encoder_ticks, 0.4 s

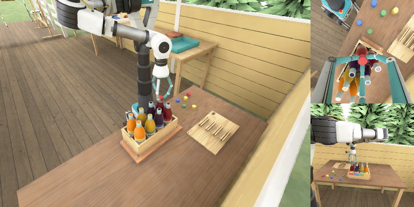R joints 93 51 -112 120 80 -71 64, 502 -198 214, 3 1 -100, 99 13 3, 25, tips 0 -17 198, 17 10 199, -17 10 199. Torso joints 489. Base. Camera 1005 -591 721, -62 44 -66, 57 82 2
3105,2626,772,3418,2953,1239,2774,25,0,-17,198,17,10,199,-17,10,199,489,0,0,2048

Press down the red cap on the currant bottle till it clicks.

3103,2625,771,3415,2953,1240,2773,27,0,-19,198,17,10,200,-17,11,199,489,0,0,2048
